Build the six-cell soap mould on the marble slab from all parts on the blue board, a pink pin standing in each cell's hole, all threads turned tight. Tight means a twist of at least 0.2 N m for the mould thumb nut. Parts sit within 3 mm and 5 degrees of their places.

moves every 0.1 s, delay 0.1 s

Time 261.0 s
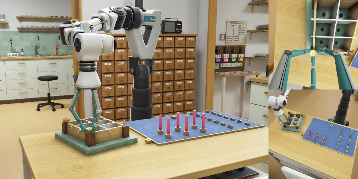C509 R461576508500600500600500509021t500483699i515509699m485509699e431491596

R500498502500568500500
R500498502500569500500
R500498502500569500500e505503498
R500498501500568500500
R500498501500568500500
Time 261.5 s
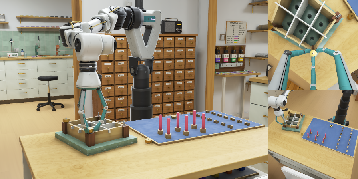C509 R461576508500600500558500419021t500483699i515509699m485509699e432493596

R500498502500568500500
R500498502500568500500
R500498502500568500500
R500498502500568500500e505503498
R500498502500568500500
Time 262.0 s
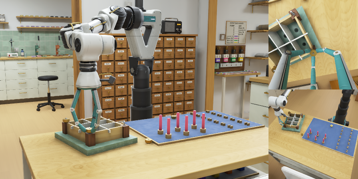C509 R461576508500600500460500408021t500483699i515509699m485509699e432494596

R500498502500568500500
R500498502500569500500
R500498502500569500500
R500498502500568501500
R500498502500568501500e506504499
